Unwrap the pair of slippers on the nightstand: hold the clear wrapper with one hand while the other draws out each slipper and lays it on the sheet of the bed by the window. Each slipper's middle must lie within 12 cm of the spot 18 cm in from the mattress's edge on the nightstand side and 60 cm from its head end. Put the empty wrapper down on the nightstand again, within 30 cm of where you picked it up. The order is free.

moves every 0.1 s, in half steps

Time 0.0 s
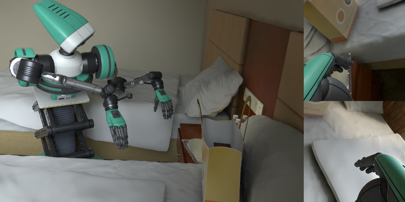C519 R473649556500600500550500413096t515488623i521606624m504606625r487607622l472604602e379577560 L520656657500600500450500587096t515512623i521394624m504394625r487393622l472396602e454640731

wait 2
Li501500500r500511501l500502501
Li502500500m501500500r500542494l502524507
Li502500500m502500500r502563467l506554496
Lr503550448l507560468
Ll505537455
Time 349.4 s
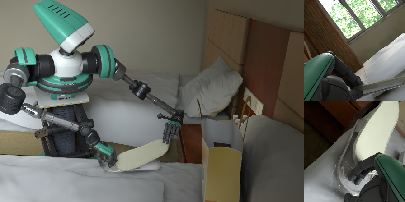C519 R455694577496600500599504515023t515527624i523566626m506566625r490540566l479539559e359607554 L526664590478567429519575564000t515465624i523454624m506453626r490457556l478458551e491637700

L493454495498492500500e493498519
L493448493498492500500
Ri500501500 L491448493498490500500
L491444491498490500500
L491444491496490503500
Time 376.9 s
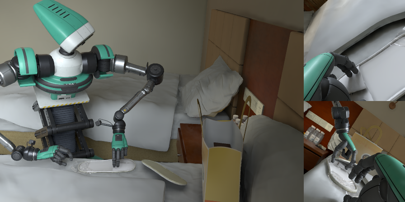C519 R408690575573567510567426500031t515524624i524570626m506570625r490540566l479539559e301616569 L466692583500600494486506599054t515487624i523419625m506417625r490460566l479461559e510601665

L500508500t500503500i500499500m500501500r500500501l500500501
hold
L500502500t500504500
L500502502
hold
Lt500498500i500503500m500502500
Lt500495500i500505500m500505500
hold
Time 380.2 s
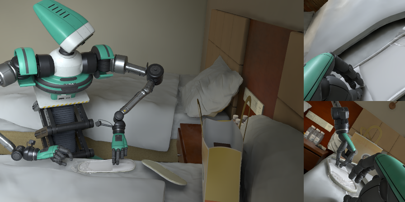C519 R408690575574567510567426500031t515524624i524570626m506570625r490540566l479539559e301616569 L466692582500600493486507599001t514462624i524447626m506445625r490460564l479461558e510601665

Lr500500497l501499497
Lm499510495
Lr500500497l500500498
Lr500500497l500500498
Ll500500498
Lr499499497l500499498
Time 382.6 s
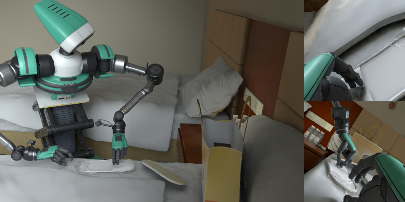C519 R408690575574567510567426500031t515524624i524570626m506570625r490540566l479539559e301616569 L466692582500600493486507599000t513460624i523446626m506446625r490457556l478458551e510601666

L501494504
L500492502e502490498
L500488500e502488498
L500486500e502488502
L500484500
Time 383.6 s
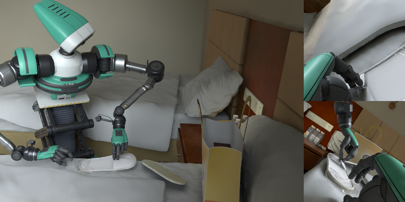C519 R408690574573567510567426500031t515524624i524570626m506570625r490540566l479539559e301616569 L466685583500600493486507599000t513460624i523448626m506446625r490457556l478458551e511597667

L500490500
hold
hold
hold
hold
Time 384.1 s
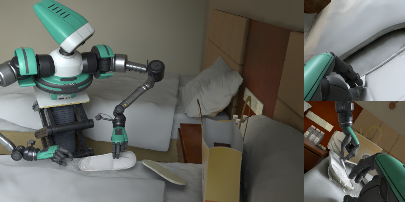C519 R408690574573567510567426500031t515524624i524570626m506570625r490540566l479539559e301616569 L466684583500600493486507599000t513460624i523448626m506446625r490457556l478458551e511596667

hold
R500488500499500508500 L500504500
R502474500496498515500 L500508500
R506466499493498521500 L500508500
R508466499494496527500 L500508500
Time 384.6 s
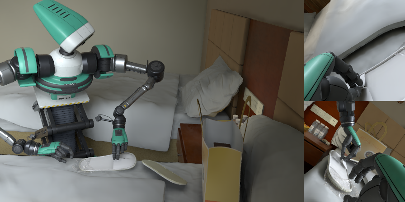C519 R409686574565576509576435503031t515524624i524570626m506570625r490540566l479539559e298611570 L466686583500600493486507599000t513460624i523448626m506446625r490457556l478458551e511597667

R512470498494496529500 L500508500
R516476498495496531500 L498508502
R521484495493496531500 L498506502
R525488492493496531500 L500502500
R525490494494496529500
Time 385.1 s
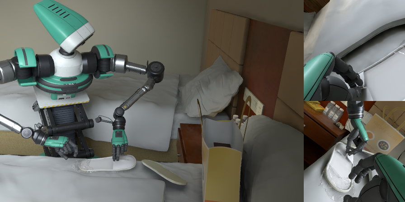C519 R413681573541591506590458509031t515524624i524570626m506570625r490540566l479539559e301603565 L466687583500600493486507599000t513460624i523448626m506446625r490457556l478458551e511598667

R523490494494494527500
R519492495494496525500
R513494494495498521500
R508496497498498512500
hold
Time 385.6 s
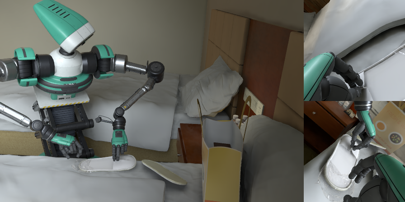C519 R416680572525597504596475513031t515524624i524570626m506570625r490540566l479539559e313592557 L466687583500600493486507599000t513460624i523448626m506446625r490457556l478458551e511598667

R500500500
hold
hold
Rt500496501i500505501m500496498
Rt499485502i497517502m499483486
Rt500473500i496528500m499474467
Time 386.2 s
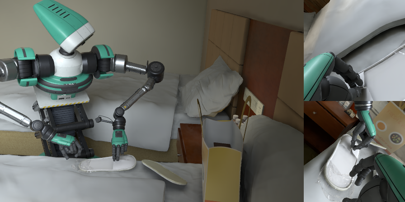C519 R416680572525597504596475513040t515515626i522582628m505557616r490540566l479539559e314591556 L466687583500600493486507599000t513460624i523448626m506446625r490457556l478458551e511598667

Rt500470498i495527498m500481462
Rt501478497i494518496m501492470
Rm501499482
Rt500496499
Rm500500495
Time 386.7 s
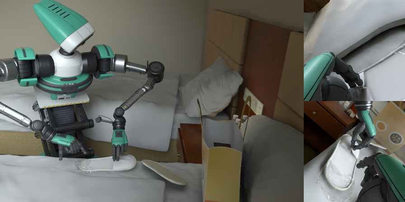C519 R416680572525597504596475513072t515488623i515605624m506544576r490540566l479539559e314591556 L466687583500600493486507599000t513460624i523448626m506446625r490457556l478458551e511598667

Rm500500498
Rt500502501i500494502
Rt500507502i500487502
Rt500512501i500484501
Rt500513501i500488500
Ri500490500
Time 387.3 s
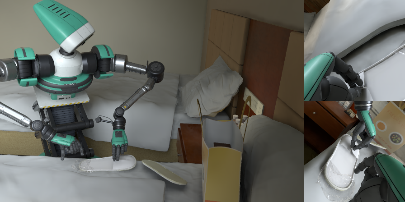C519 R416680572525597504596475513053t515499626i515589625m506544574r490540566l479539559e314591556 L466687583500600493486507599000t513460624i523448626m506446625r490457556l478458551e511598667

Ri500488500
Rt500504498i500489500
Rt500508499i500489500
Rt500510500i500489500
Rt500511500i500494500
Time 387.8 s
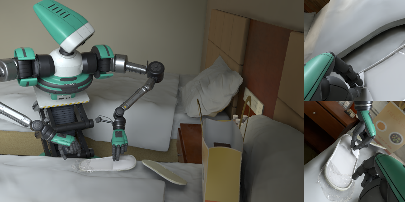C519 R416680572525597504596475513032t515510624i515572626m506544574r490540566l479539559e314591556 L466687583500600493486507599000t513460624i523448626m506446625r490457556l478458551e511598667

Rt500511500i500496500
Rt500510500
Rt500499500i500497500
Rt500504499i500492498m500500499r500500499l500500499
Rt500503500i499500500m500500501r500500501l500500501
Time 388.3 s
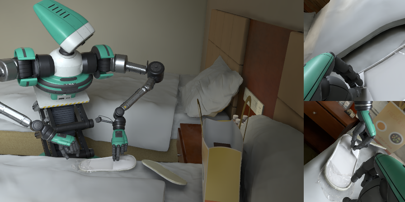C519 R416680572525597504596475513020t515520624i516565625m506544574r490540565l479539559e314591556 L466687583500600493486507599000t513460624i523448626m506446625r490457556l478458551e511598667

Rt500505500m500500501l500500501
Rt500501500i500503500
Rt500503500i500501500
hold
Rl500500499
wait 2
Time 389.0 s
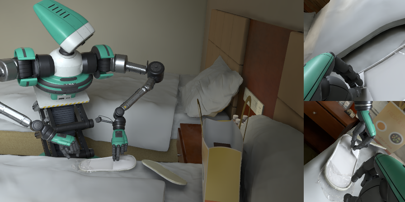C519 R416680572525597504596475513014t516526624i515567626m506544575r490540567l478539559e314591556 L466687583500600493486507599000t513460624i523448626m506446625r490457556l478458551e511598667

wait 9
R502502500500500498500
R502506500499500494500
R504510501501500492500
R504512501502500490500
R506514499502500490500
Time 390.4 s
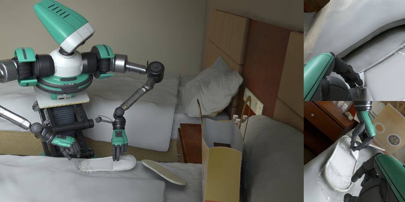C519 R417682572530595504594470513014t516526624i515567626m506544575r490540567l478539559e312596558 L466687583500600493486507599000t513460624i523448626m506446625r490457556l478458551e511598667

R504516499500500488500
R506516499500500488500
R504514499502500488500
R504512499502500490500
R504510499501500492500
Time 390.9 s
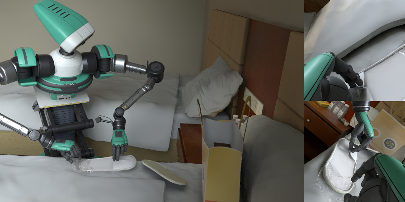C519 R419686571539592506591461513014t516526624i515567626m506544575r490540567l478539559e309605560 L466687583500600493486507599000t513460624i523448626m506446625r490457556l478458551e511598667

R502510500
R500508500
R500510500
R500510500
R500510502
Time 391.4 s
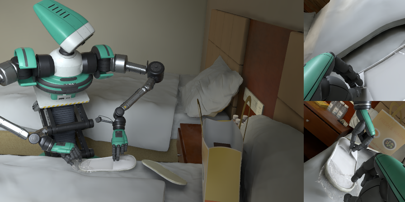C519 R419689571541591506590459513014t516526624i515567626m506544575r490540567l478539559e309608561 L466687583500600493486507599000t513460624i523448626m506446625r490457556l478458551e511598667

R500510502
R500508500
hold
hold
hold
R502502502
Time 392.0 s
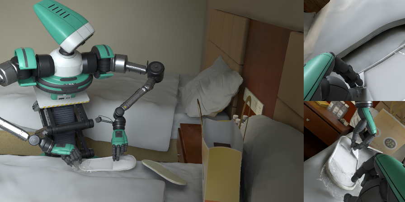C519 R419690571541591506590459513014t516526624i515567626m506544575r490540567l478539559e309609561 L466687583500600493486507599000t513460624i523448626m506446625r490457556l478458551e511598667

R505506503
R505510503
R502510502
R500508500
R500506500
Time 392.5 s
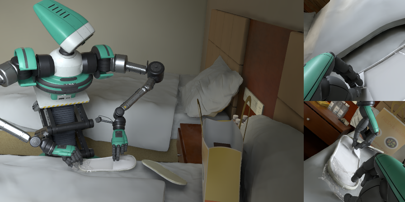C519 R420693572541591506590459513014t516527624i515567626m506544575r490540567l478539559e310611561 L466687583500600493486507599000t513460624i523448626m506446625r490457556l478458551e511598667

hold
Rt499499500
hold
Rt499498501
hold
Rt499497501 L504500499
L510500498
Rt499497500 L514500498
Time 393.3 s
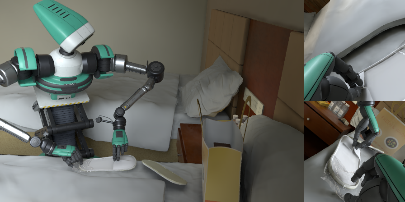C519 R420693572541591506590459513013t515528625i515567626m506544575r490540567l478539559e310612561 L467687583500600493486507599000t513460624i523448626m506446625r490457556l478458551e511598667

L516498498
L518498497
Rt499496500 L518500497
L516500498
L514500498
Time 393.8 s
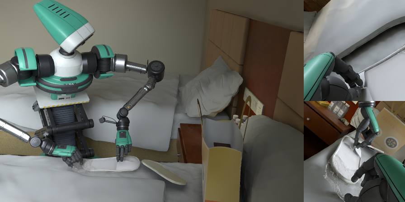C519 R420693572541591506590459513014t515527624i515567626m506544575r490540567l478539559e310612561 L471687582500600493486507599000t513460624i523448626m506446625r490457556l478458551e511597669

Rt499496501 L510498498e500492498
hold
hold
hold
hold
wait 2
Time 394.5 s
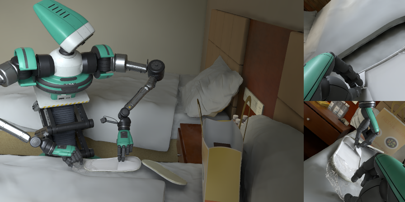C519 R420693572541591506590459513014t515527624i515567626m506544575r490540567l478539559e311612561 L472687582500600493486507599000t513460624i523448626m506446625r490457556l478458551e511596669

R500504500499502508500t500501501i500497500
R500506500497502519500t500502500i500496499m500500499r500500499
R502506500496502527500t501508498i501490497m500500497r500500497l501501499
R504506499496504529500t501513496i502485496l501500497
R504504499496506529500t501513496i502487496m500500497r500500497l501500497
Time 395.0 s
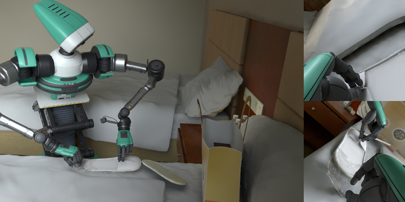C519 R420694572526597503596474512000t516535622i516557623m506544572r490540564l479539558e316607557 L472687582500600493486507599000t513460624i523448626m506446625r490457556l478458551e511596669

R504502499498506529500m500500497r500500497l501500497
R504500501498504527500t499489503i498512503m500500502r500500502l500500502
R504502499498504525500i498512504m500500502r500500502 L500500500
R502502500499506516500m500500502
R500502500498506510500m500500502r499500502l500500502
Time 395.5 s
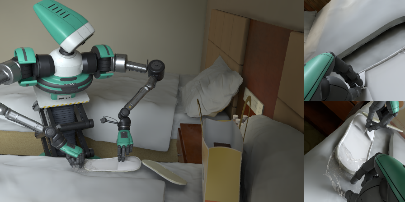C519 R420695571505600501600495507006t516532623i515563625m506544573r491540564l479539559e326600553 L472687582500600493486507599000t513460624i523448626m506446625r490457556l478458551e511596669

R498502500499504504500t499496501l500500501
R500500500t500495502r500500501
hold
hold
Rt500495501
R498502500t500504500i501494500
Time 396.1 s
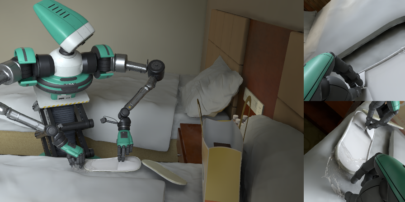C519 R421695571502600500600498505008t515531624i515564626m506544574r490540566l479539560e327601553 L472687582500600493486507599000t513460624i523448626m506446625r490457556l478458551e511596669

Rt500505500
R496502499t500505500i501494500
Rt500506500i500494500
Rt500506500i500494500
Rt500506499i501493499
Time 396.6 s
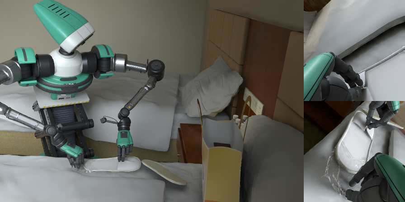C519 R420694571502600500600498505000t515536625i516556626m506544574r490540566l479539560e326600553 L472687582500600493486507599000t513460624i523448626m506446625r490457556l478458551e511596669

Rt500507499i501493498
Rt500507499i501494498
Rt499500500
Rt500500499
hold
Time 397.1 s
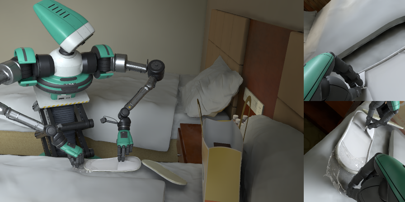C519 R420695571502600500600498505000t515539625i517551625m506544574r490540566l479539560e326601553 L472687582500600493486507599000t513460624i523448626m506446625r490457556l478458551e511596669

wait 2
Rt500505499m500500499
R500502500t501511496i502491496m500500497r500500497l500500498
Rt502517493i503485493l501500497
Rt502516494m500500497r500500497
R500500500m500500497r500500497l501501497
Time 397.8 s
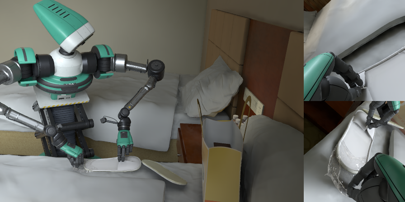C519 R420695571502600500600498505000t515541623i517550625m506544571r490540563l479539557e326601553 L472687582500600493486507599000t513460624i523448626m506446625r490457556l478458551e511596669

Rm500500497r500500497
R498500500m500500497r500500497l500500498
Rm500500497r500500497l500500498
R498500500m500500497l500500498
R498500500m500500497r500501498l500501498
